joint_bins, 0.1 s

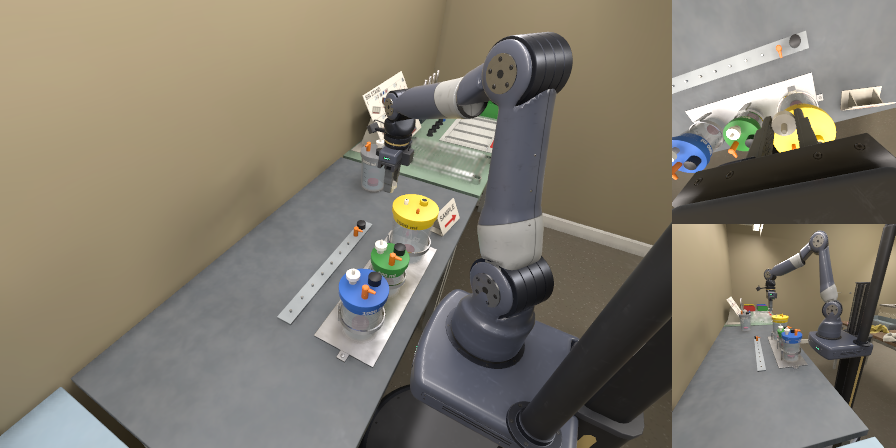R joints 34 24 89 0 67 -35, 406 -236 1103, 1 0 -100, 1 -100 0, 30. Torso joints 582. Base. Camera 114 561 1636, 39 -67 -63, -86 -52 2

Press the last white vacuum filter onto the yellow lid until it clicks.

133 126 133 128 125 123 47 128 128 128 128
